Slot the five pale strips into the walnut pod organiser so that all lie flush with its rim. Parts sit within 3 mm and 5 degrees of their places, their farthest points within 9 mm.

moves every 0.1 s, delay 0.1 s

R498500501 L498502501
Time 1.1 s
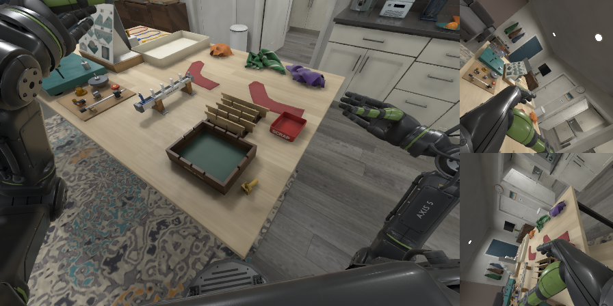C550 R576564342411487543539526588096t515488623i521606624m504606625r487607622l472604602e580624260 L444513347557492582582498443096t515512623i521394624m504394625r487393622l472396602e398583289 E492550

hold
Ri501500500r500489501l500498501 L498501502
Ri502500500m501500500r500458494l502476507
Rm502500500r502436467l506446496
Rm502500500r503448447l507438468
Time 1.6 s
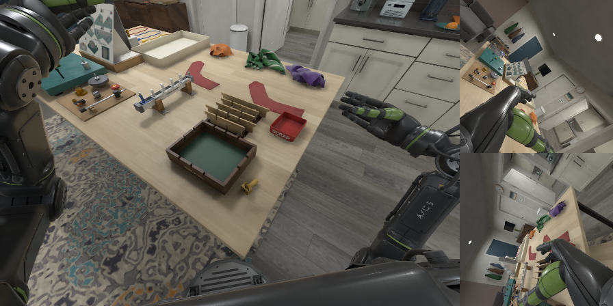C550 R576564342411487543539526588096t515488623i522605624m504606625r487578620l473590608e580624260 L444513347557493582582498443096t515512623i521394624m504394625r487393622l472396602e398583289 E492550

Ri501500500r502476456l504462454
Rl502488462
Rl500500484
Rt500501500i500499500m500499500r500501495l501500494
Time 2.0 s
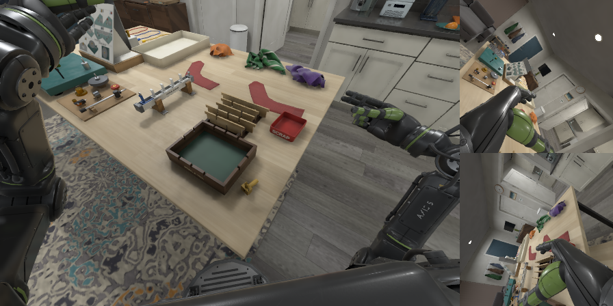C550 R576564342411486543539526588096t515488623i524605624m506606625r490540571l478539565e580624260 L444513347557493582582498443096t515512623i521394624m504394625r487393622l472396602e398583289 E492550

R498499502t500512501i500485501m500488500
R498497502i500485501
R499497501t500514501i500487500m500488500r500500499
R499499501t500512500i500489500m500488500
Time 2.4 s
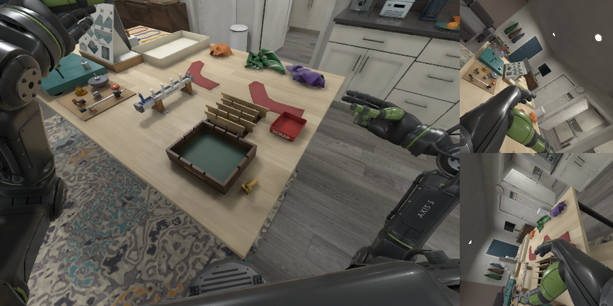C550 R576563342411486543539526588080t515499624i524591625m506596625r490540566l479539559e581623261 L444513347557493582582498443096t515512623i521394624m504394625r487393622l472396602e398583289 E492550

Rt500513500i500488500m500488500
Rt500513500i500488500m500488500
Rt500512500i500488500m500488500
Rt500510500i500488500m500488500
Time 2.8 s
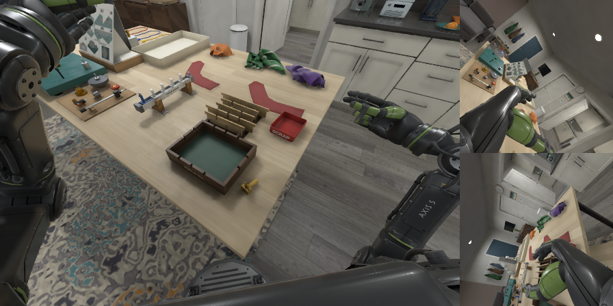C550 R576562342411487543539526588051t515514624i524578625m506581625r490540566l479539559e581623261 L444513347557493582582498443096t515512623i521394624m504394625r487393622l472396602e398583289 E492550

R498501502t500509500i500488500m500488500
R497501503t500509500i500495500m500488500
R496501503t500510500i500494500m500495500
Rt500504500m500494500
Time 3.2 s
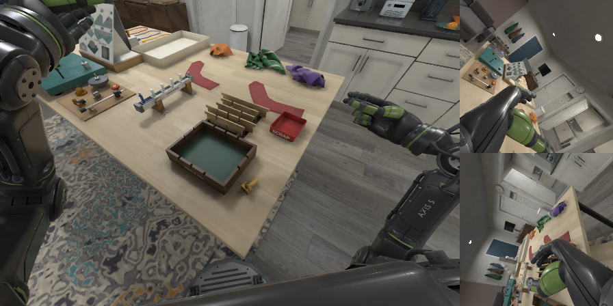C550 R576562342411486543539526588026t515525625i524566626m506566626r490540566l479539559e581623261 L444513347557493582582498443096t515512623i521394624m504394625r487393622l472396602e398583289 E492550

R498501502t500504500
Rt500503499i500498499m500497499
Rt500503500i500500499m500499500
R499497501i500501500e501496496 L498498502e506490508
